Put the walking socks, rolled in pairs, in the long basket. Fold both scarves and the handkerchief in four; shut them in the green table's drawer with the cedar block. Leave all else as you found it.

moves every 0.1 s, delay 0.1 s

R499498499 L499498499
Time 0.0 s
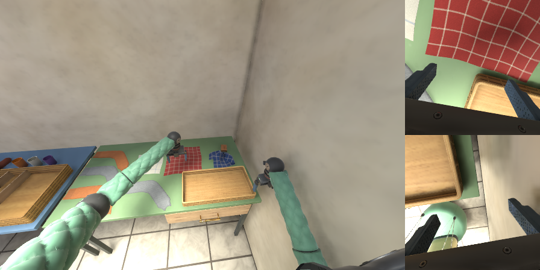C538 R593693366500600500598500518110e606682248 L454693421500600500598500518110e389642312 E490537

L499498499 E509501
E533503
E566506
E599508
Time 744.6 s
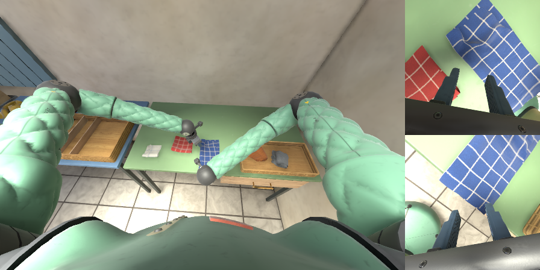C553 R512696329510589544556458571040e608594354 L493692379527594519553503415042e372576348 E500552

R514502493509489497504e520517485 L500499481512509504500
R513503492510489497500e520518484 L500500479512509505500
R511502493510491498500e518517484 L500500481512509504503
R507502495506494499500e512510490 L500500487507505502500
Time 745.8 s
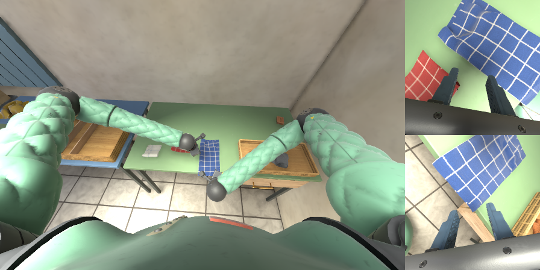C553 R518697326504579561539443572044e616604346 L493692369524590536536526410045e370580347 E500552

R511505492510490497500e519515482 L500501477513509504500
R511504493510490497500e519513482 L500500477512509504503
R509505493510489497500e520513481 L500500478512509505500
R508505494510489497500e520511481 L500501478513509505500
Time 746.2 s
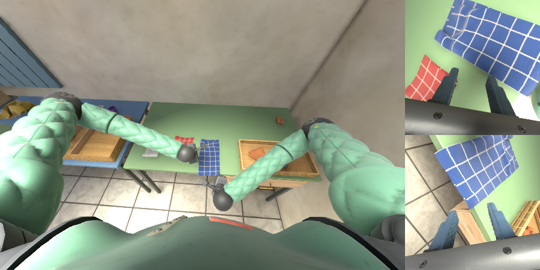C552 R522700323496569573524430567047e625612337 L492693359524583550520546414048e371586346 E500552

R506506495509490497500e518511481 L500501478513509504500e498521492
R505505496509490497500e518510481 L500501479512509504500e493527486
R503504496510489498500e517509482 L500501479512509504500e495524488
R502505496510490498503e516509482 L500501479512509504503e496522488
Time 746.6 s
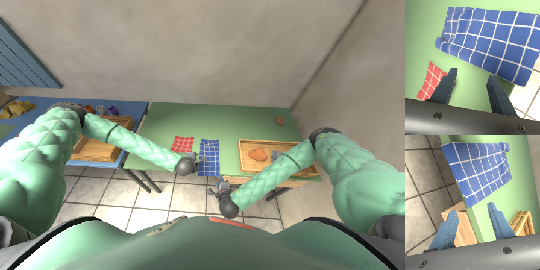C552 R525703322487559580511421560047e632617329 L492694350527574561505562422048e369595342 E500552

R501505498510492498500e514511481 L500502479513507503500e498523488
R500505499510494498506e512513480 L500502482514505502500e497528484
R500506499510496498500e510517477 L501505482515503502500e495538476
R500506500510499499500e507520476 L500507483516500501505e496543471
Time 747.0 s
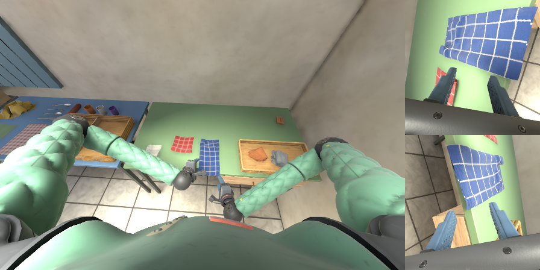C552 R525706322481547586503412548053e637624320 L493695342530562572496577436051e367609334 E500552

R500507500511501499500e505522475 L499511482516499499500
R500508499511501499505e504522475 L500514482516499499500
R500509500510501499500e503521475 L502517482516499499500e511535481
R500509501510501499500e502520475 L502520482516498499505e506541470
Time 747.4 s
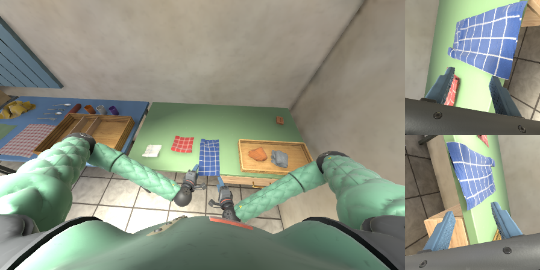C552 R525709323483533593502406534058e639634309 L493702336529543585498590455056e370625325 E500552

R500510500511501500500e501520474 L501522482516498499500e508539471
R500510499511500499504e500519476 L501523481516499500500e514534477
R500510499510500499500e496515485 L502521483515499500500e512531477
R500509499508501499500 L502519486513499500503e508529473
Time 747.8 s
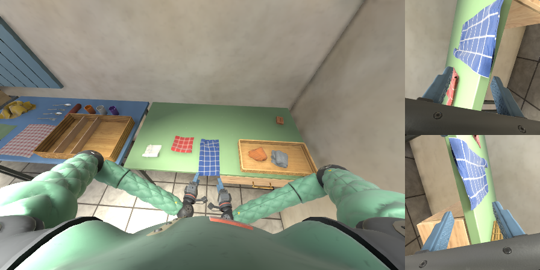C552 R525714323484519597501402519062e638642300 L494711329527523594499597477061e374641314 E500552

R499507499506501500500 L500516489510499500500e506522479
R499504500505500500500 L499510491507500499500
L500504495504500499500
R500500499
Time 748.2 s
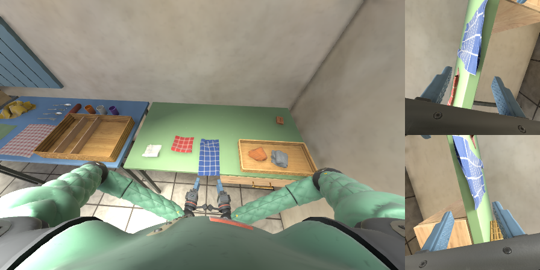C552 R525716323485512598501401512062e636644299 L494716325527512596500599488064e377647307 E500552

hold
hold
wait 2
R499499499 L499499500
R498499500 L498499500
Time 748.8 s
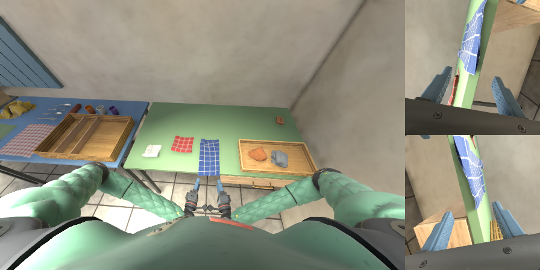C552 R525717323485512598501401512062e636645299 L494716325526512596500599488064e377647307 E500552

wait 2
L500499499
hold
R500499500 L500499500
R500499502501500500500 L501499502501500500500
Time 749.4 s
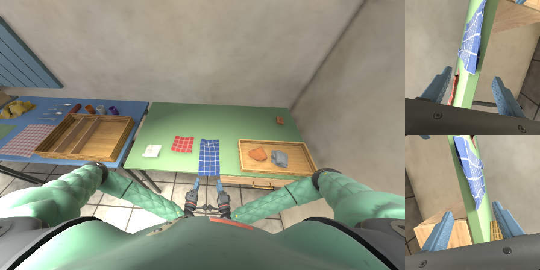C552 R524717323485512598501401512062e635645299 L494716325526512596500599488064e376647307 E500552

R500499505502500499497 L501500505502500500496
R499499507502500499500 L502500507
R499500509502500500496 L502500509502500500496
R499500510503500500500 L502500510503500500500
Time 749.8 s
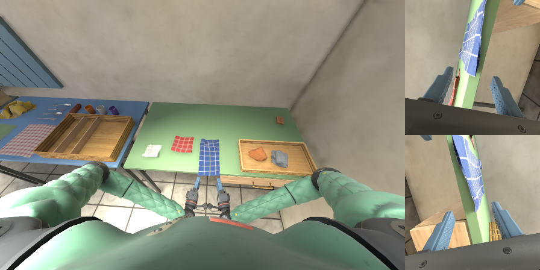C552 R524717327485510598500400510056e635645300 L495717328526509596500600491056e378647308 E500552

R499499511503501500500 L502500511e505497507
R499499511502501500500 L502499511501500500500
R499499511501500500496 L502499511501500500496
R498499511501500499500e497497509 L502500510501500500500
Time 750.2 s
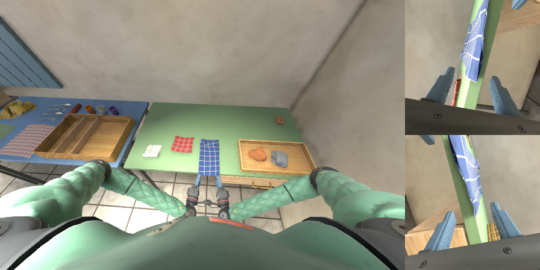C552 R524717331485506599501400507052e634645301 L496717333527507596500600493052e379647310 E500552

R498498510e496497509 L502499510501500500500
R498498509501500500500 L501499510501500500500
R499499507 L501498508
R499499505 L501498505
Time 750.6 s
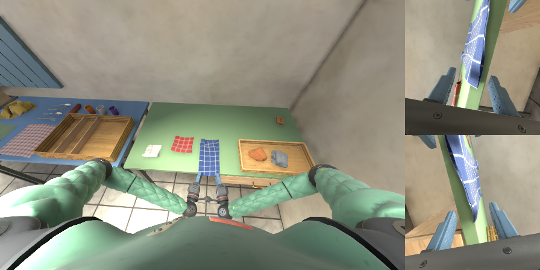C552 R524717335486505599500400505052e633644303 L496717337526506596500600494052e380646311 E500552

R500498503500500500492 L500497503501500500492
R500497501 L500495501
R500497500500500500486 L500494500500500500483
R499497499 L500495500
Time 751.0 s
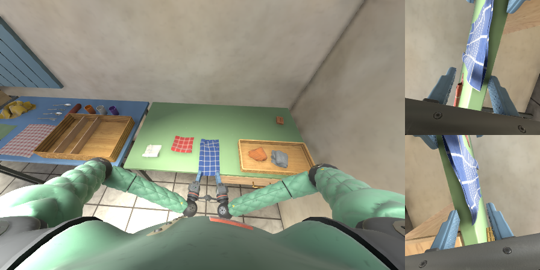C552 R524717337486505599500400506038e633643303 L497716339526505596500600495052e380646312 E500552

R499497499 L499496499500500500474
L499496499
R500498499 L500498499500500500490e502497504
L500500499
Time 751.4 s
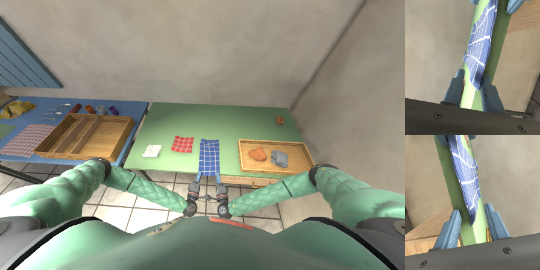C552 R524716337486505599500400506038e633643303 L497715339526505596499600495016e379645312 E500552

L500502499500500500484
L500502499
L500501499
L499501499
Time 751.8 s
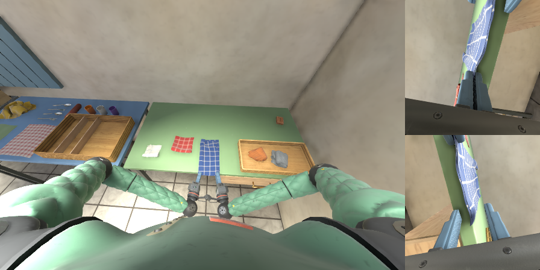C552 R524716337486505599500400506038e633643303 L497716339526505596499600495002e380645312 E500552

L499501499
hold
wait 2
L500499498
hold
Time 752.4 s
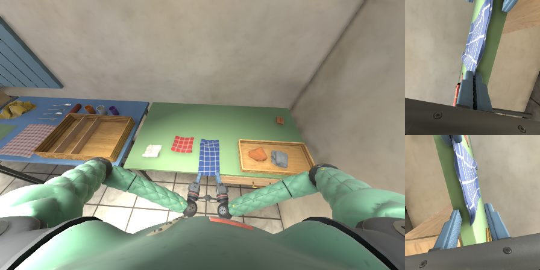C552 R524716337486505599500400506038e633643303 L496717339526505596499600495002e380646312 E500552

L500499497
L499499496
L499499495
L499498495
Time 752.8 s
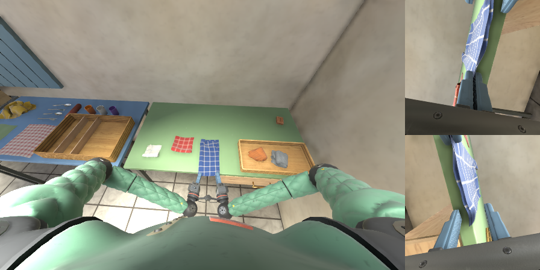C552 R524716337486505599500400506038e633643303 L496717338526505596499600495002e380646311 E500552

L499498495
L499499496
L500499497
L500499497
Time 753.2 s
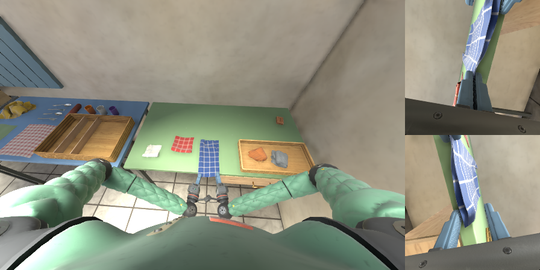C552 R524716337486505599500400506038e633643303 L496717336526505596499600495002e380647311 E500552

hold
hold
hold
R499498499501499500494
R498496500501499500486
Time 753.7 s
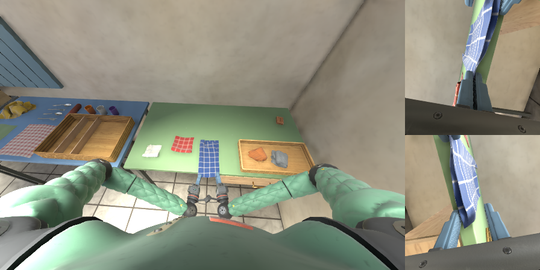C552 R524716337485505599500400505038e633643303 L496717336526505596499600495002e380647310 E500552

R498496500
R499497499500500500492
hold
R500500499500500500484
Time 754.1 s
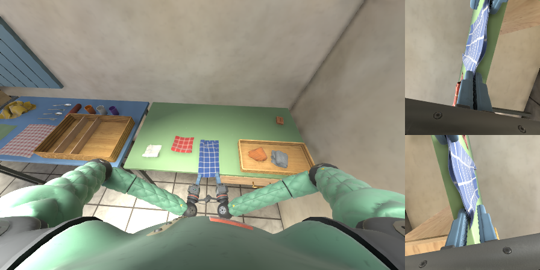C552 R523715337485505599500400505016e633643303 L496717336526505596499600495002e380647310 E500552

R500502500
R500502500
R499501499
R499501499
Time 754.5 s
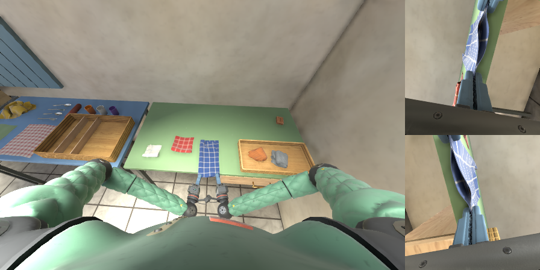C552 R523716337485505599500400505002e633643303 L496717336526505596499600495002e380647310 E500552

hold
hold
hold
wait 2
R500496499498500500500 L499496499499500500500
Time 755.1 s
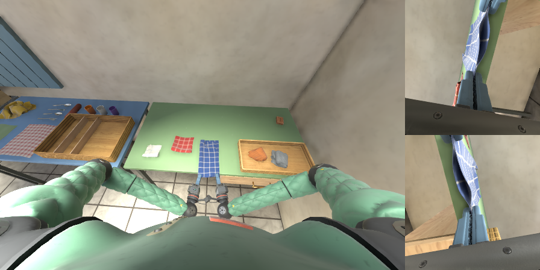C552 R523717337485505599500400505002e633644303 L496717336526505596499600495002e380647310 E500552

R500493499496500500500 L499493499496500500500
R500491500493500500500e507491506 L500491500493500500500e493491507
R500491501491501500500e508489507 L500490502492500500500
R500491502489501501500 L500490503490500500500
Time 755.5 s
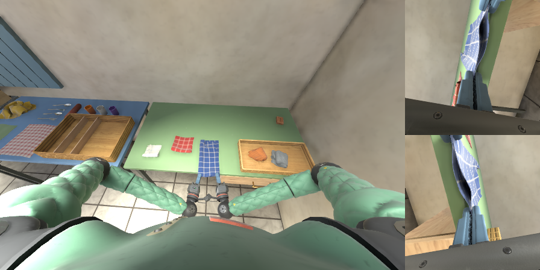C552 R523714337485514598500401514002e636640305 L496714336526514595499599486002e377644312 E500552

R500492502489500501500 L500492503489500501500
R500492503488499501500 L500493503488501501500
R500492505488500501500 L500493504487500500500
R500492505488500501500e508485508 L500492505488500500500e492486510
